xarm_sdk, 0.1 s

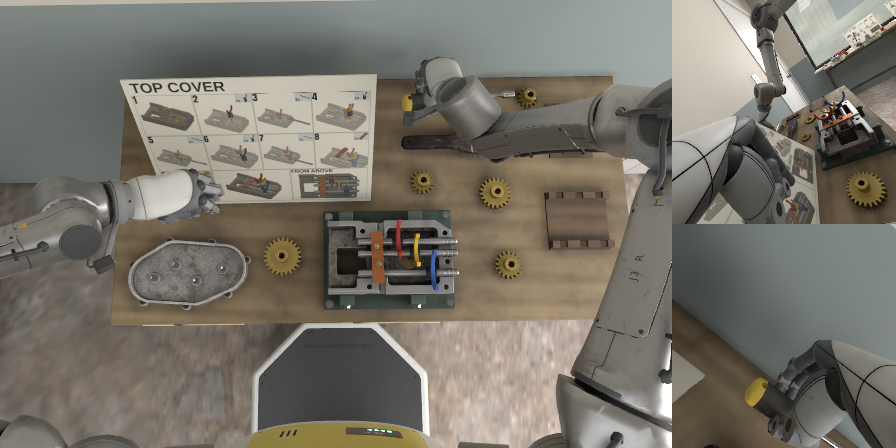R 702 -180 79, -1 1 -100, 100 8 -1, 26, tips 15 28 134, 27 70 135, 7 70 135, -11 47 60. L 460 210 195, 7 -33 -94, -31 89 -34, 0, tips 22 -48 87, 19 -51 134, 6 -47 80, -11 -43 72. Base. Camera 273 -6 1051, 18 1 -98, -1 -100 -1
right.set_servo_cartesian([702.3, -180.2, 79.2, -179.3, -0.5, 94.3])
right.set_gripper_position(213)
right.move_thumb(14.9, 27.9, 133.8)
right.move_index(26.9, 69.9, 135.2)
right.move_middle(7.4, 70.4, 135.3)
right.move_ring(-10.8, 46.9, 60.1)
left.set_servo_cartesian([459.6, 209.8, 195.0, -160.4, -2.0, -161.8])
left.set_gripper_position(0)
left.move_thumb(22.5, -47.7, 86.9)
left.move_index(19.0, -51.4, 134.4)
left.move_middle(6.5, -47.1, 80.0)
left.move_ring(-11.1, -43.2, 71.5)
base.move(0.0, 0.0, 0.0)

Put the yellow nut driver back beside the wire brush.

right.set_servo_cartesian([701.7, -176.6, 69.2, -179.8, -0.2, 94.3])
right.set_gripper_position(90)
right.move_thumb(16.9, 68.0, 116.8)
right.move_index(22.5, 49.6, 128.1)
right.move_middle(5.9, 51.3, 126.8)
right.move_ring(-10.8, 47.0, 60.1)
left.set_servo_cartesian([459.1, 209.6, 195.1, -160.3, -2.1, -161.8])
left.move_thumb(22.4, -47.9, 87.4)
left.move_index(18.9, -51.5, 134.7)
left.move_middle(6.5, -47.2, 80.3)
left.move_ring(-11.1, -43.2, 71.4)
base.move(-0.1, -0.1, 0.0)
